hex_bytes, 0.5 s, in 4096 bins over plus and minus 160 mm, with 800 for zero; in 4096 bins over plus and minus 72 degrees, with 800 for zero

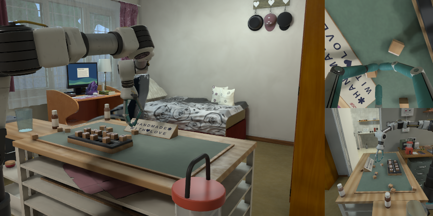R -154 317 1347, 6 98 21, -100 5 4, 26, tips 0 -7 200, 6 3 200, -39 22 200. Base. Camera 398, 0 17 99, 100 0 0

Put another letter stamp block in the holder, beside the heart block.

75D7318C986A83A744DA3800800800800800800800800800800800800
